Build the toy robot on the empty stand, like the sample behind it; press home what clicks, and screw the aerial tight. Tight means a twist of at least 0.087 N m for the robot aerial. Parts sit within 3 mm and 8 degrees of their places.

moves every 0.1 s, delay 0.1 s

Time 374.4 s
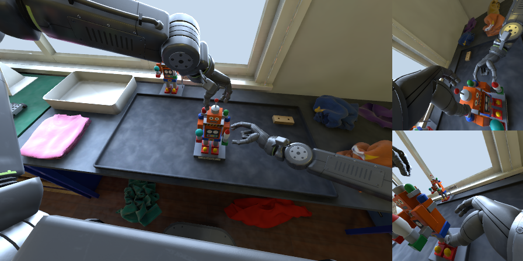C552 R532604331407534512513500599052t513507604i520572605m505571605r492534556l482533550e619564254 L511568333499600500429499430052t512493604i520429606m505428606r492466556l482468550e426499302

L500503499501448499500
L500505499501458500500
L499506499501468500500
L499505499501480500500
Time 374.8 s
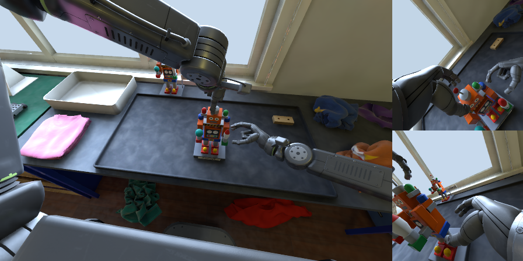C552 R532604331407534512513500599052t513507604i520572605m505571605r492534556l482533550e619564254 L511569333500600500474500403052t512493604i520429606m505428606r492466556l482468550e438493299

L499503499500489500500
L499502499500495500500
hold
hold
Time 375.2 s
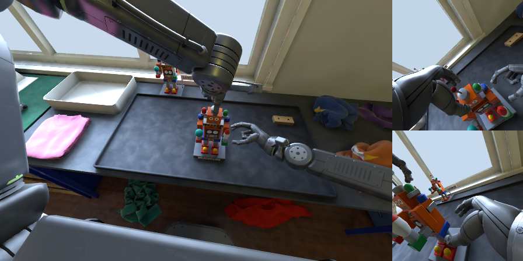C552 R532604331407534512513500599052t513507604i520572605m505571605r492534556l482533550e619564254 L511571333499600501487501401052t512493604i520429606m505428606r492466556l482468550e441492299

hold
hold
L499506499
L498514499
L498520499500501500500e499516515
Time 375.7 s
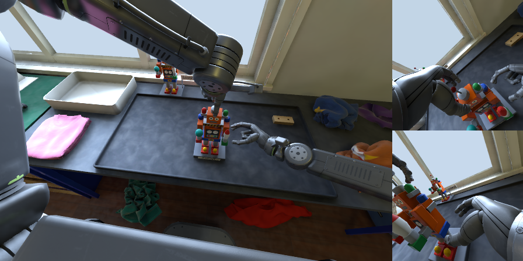C552 R532604331407534512513500599052t513507604i520572605m505571605r492534556l482533550e619564254 L511572333499600501488501401052t512493604i520429606m505428606r492466556l482468550e442493300

L498522499
L498517499500501499500
hold
hold
